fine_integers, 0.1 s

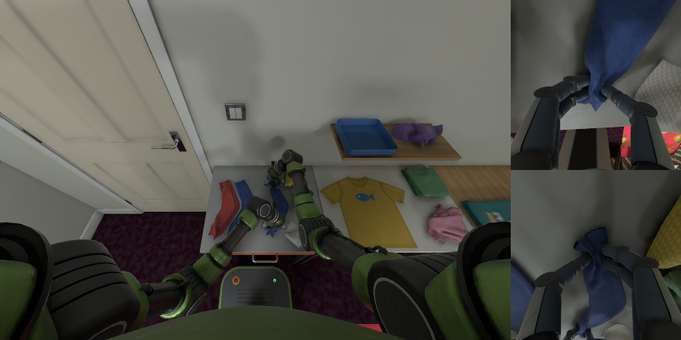R 584 -103 818, 0 0 -100, 18 -98 0, 17, tips 0 -17 146, 12 17 147, -12 18 146. L 350 -87 818, 0 -1 -100, -16 -99 1, 16, tips 0 17 145, 12 -16 146, -12 -17 146. Base. Head 0 55. Camera 104 0 1657, 57 0 -82, 0 -100 0
58398,-10276,81768,31251,2892,38,1722,0,-1657,14551,1152,1737,14668,-1152,1813,14642,34953,-8657,81758,31229,-2590,22,1605,0,1653,14533,1152,-1578,14637,-1152,-1746,14608,0,0,0,-15,9593

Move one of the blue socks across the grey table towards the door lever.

58290,-10298,81488,31265,2892,20,846,0,-1157,14551,1151,1237,14668,-1152,1313,14642,34927,-8598,81525,31261,-2593,-1,829,0,1153,14533,1152,-1178,14637,-1152,-1346,14608,-3,-18,-2,-18,9594
